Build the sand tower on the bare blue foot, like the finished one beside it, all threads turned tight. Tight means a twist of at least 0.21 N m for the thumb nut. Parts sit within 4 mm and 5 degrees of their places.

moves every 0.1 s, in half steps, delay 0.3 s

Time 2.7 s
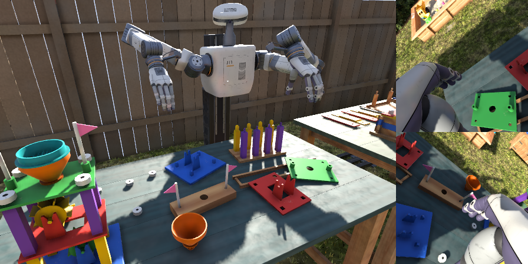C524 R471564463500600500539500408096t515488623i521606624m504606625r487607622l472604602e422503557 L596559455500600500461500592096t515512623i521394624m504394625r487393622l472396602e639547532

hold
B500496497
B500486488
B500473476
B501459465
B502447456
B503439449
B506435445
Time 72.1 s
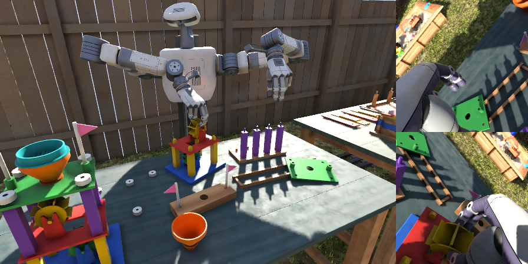C524 R500585463501600500568499427037t514520624i524571625m506572626r490543556l478542551e402515485 L574560464500600500495500600073t515497625i524410626m507409626r490460566l478461560e628530549

Rt501510498i499495499m500495498 Lt500490500i500511500m500512500
R500498500t501500500i500499500m500499500 L497502501
R500494500t500498500i500502500m500502500 L482510505501498496500t500490500i500511500m500512500
R500486500t500496500i500504500m500504500 L459522510503494490500t500492500
R498466499t500494500i500509500m500509500r500499502l500499501 L434548517503488482500t500498500i500504500
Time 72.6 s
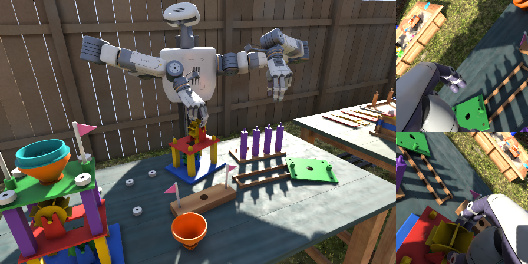C524 R500585463501600500568499427037t514519624i523571625m506572625r490543556l478542551e402515485 L574560464500600500495500600062t515492625i524416626m507415626r490460566l478461560e628530549

R492446500500502500500t500495500r500497503l501498505 L418574521505484476500t500497500
R463428497500508500500t501498500i500505500r500498506l500499503e467460534 L413592523504482472500t500499499i500502499m500502499e445454387
R433420494500516500500i500501500m500501500r500499504l501498505 L418594521505482470500t500494499i500504499m500504499r500500499l501500499
R398422491500524500500r500500503l501499504 L431584519504484474500t500499500i500499500m500500499r500500501l501500500
R375432491502528501500r500500502 L443572516502488480500i500499500m500499500
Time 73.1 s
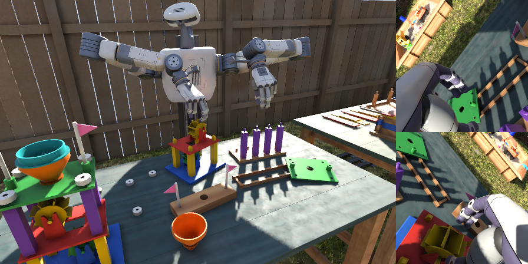C524 R499578463501600500568499426053t514513624i524580625m506580626r490541559l478541554e401512486 L562571467512599503486498599045t515484625i524424626m507424626r490460566l478461560e624525538

R363444489502532501500r500500502l500500502e399500582 L464556510500492487500r500500501
R363452489501534503500r500500502l500500502e407508584 L479540506500496494500
R359458488499538502500r500500502e413518586 L493522502501498498500
R357466487501538503500r500500502e420530582
R355474487502536501500e428536583 L500500500
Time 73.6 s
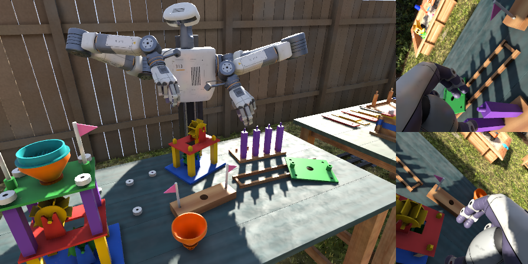C524 R472561460501600500550499413053t515513624i524580625m506581626r490540564l479539558e381508502 L548589471529595507476500597043t515482625i524425625m507424625r490460566l479461560e608520511

R354482486501534503500
R360492486499532502500
R370500487499528502500
R392514490499522502500
R414524492501518503500
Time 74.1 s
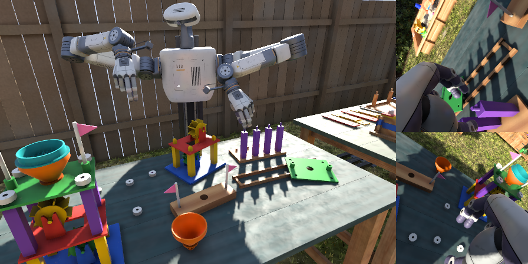C524 R437554458501600500522500402053t515513624i524580625m506581626r490540566l479539560e361515523 L548591471530595508475500597043t515482625i524425625m507424625r490460566l479461560e606521509

R445532494501512503500
R472530496
R490522499500502500500
R498508499500502500500
hold
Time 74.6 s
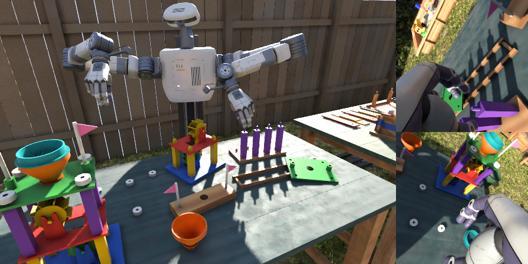C524 R415559455500600500506500400053t515513624i524580625m506581626r490540566l479539560e353527534 L548591471530595508475500597043t515482625i524425625m507424625r490460566l479461560e606521509

R500500500
hold
L494502498500496500500
L487504494501492498500
L487516494501492498500
L499534497500494500500e488508486
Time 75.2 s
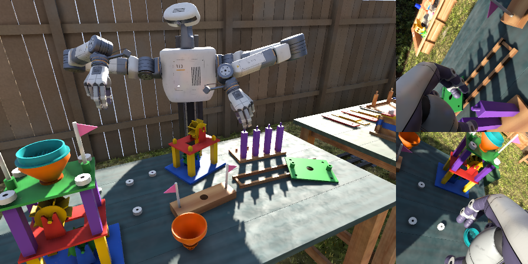C524 R414560455500600500505500400053t515513624i524580625m506581626r490540566l479539560e353529535 L548591471530595508475500597043t515482625i524425625m507424625r490460566l479461560e606521509

L510546503e500518494
L515550505
L513542504
L510532503
L506518502
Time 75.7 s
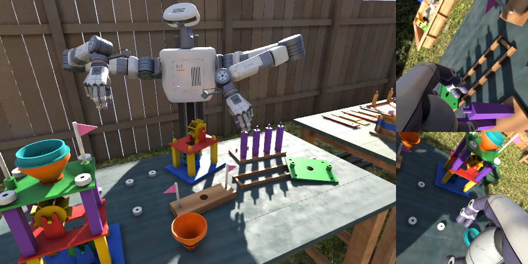C524 R414561455500600500505500400053t515513624i524580625m506581626r490540566l479539560e353529535 L547597471530595509470500596043t515482625i524425625m507424625r490460566l479461560e603522505

hold
hold
hold
L500502500t500494500i500504500m500505500
hold
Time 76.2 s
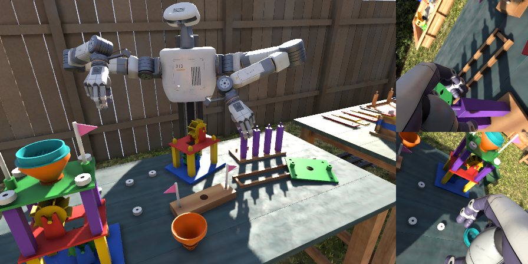C524 R414560455500600500505500400053t515513624i524580625m506581626r490540566l479539560e353528535 L549603471530595509470500596043t515482625i524425625m507424625r490460566l479461560e604526505

Lt500494500m500505500
Lt500495500i500504500m500505500
Lt500496500m500505500
Lt500495500i500504500m500505500
Lt500495499i500504500m500505500
Lt500495499m500505500
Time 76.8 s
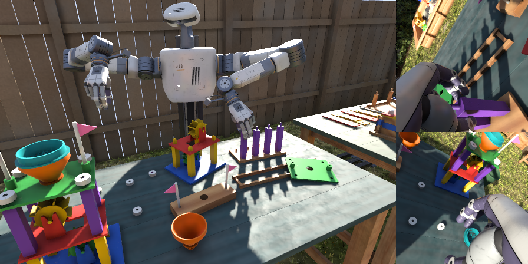C524 R414560455500600500505500400053t515513624i524580625m506581626r490540566l479539560e353528535 L549604471530595509470500596031t515475625i524429625m507430625r490460566l479461560e604527505

Lt500496500i500504500m500505500
Lt500502500i500504500m499500500
Li500504500
Lt500495499i499500500m500503499
Lt501486497i499502499m500507498r500500497l500500498
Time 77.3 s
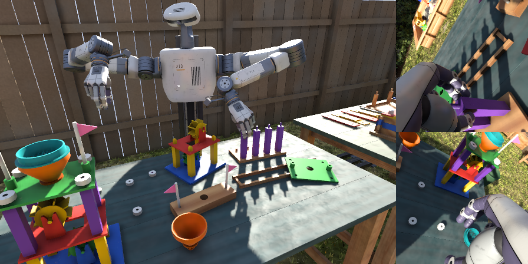C524 R414560455500600500505500400053t515513624i524580625m506581626r490540566l479539560e353528535 L549604471530595509470500596020t515470624i524435625m507437626r490460566l479461560e604527505

L500496500t502480494i499505498m500509496
L500488500t501481494i499508498m499510496r500500497l500500497
L500476500r500500497
L500466500r500500497l501500498
L497450495i499508497r500500497l501499498
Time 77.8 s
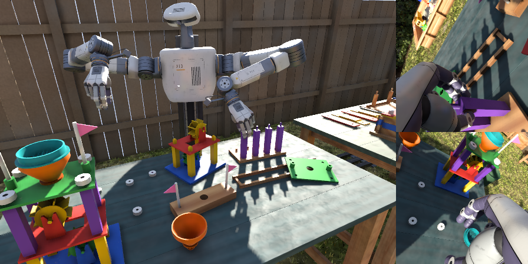C524 R414560455500600500505500400053t515513624i524580625m506581626r490540566l479539560e353528535 L549603472530595509471500596018t516469624i523436625m506437626r490460564l479460558e604526505

L494434486m500510496r500500497l500499498e496462511
L485418466e486450506
L471408445r500499497l500500498
L456408426500502500500
L444416418500508500500l500499498
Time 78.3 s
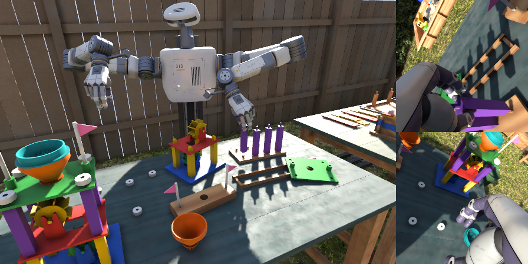C524 R414560455500600500505500400053t515513624i524580625m506581626r490540566l479539560e353528535 L549594470529595509470500596017t515469624i523436625m506438625r490460560l479460555e605522507

L430428416501520503500
L417434418501536504500r499499499l500499499
L403442428498548506500e449480474
L392450444498556506500e449484474
L379460465498560506500r500498499l500500499e449490474
